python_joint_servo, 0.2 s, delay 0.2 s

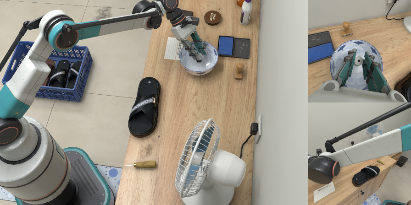R joints -3 55 118 -42 84 -96, 849 -129 904, 13 -66 -74, -98 -19 0, 26. Torso joints 31. Camera 231 -857 2192, 22 44 -87, 81 -58 -8
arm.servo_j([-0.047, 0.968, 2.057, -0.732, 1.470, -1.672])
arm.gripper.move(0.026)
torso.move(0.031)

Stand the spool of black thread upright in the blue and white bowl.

arm.servo_j([-0.047, 1.009, 2.109, -0.728, 1.472, -1.672])
arm.gripper.move(0.018)
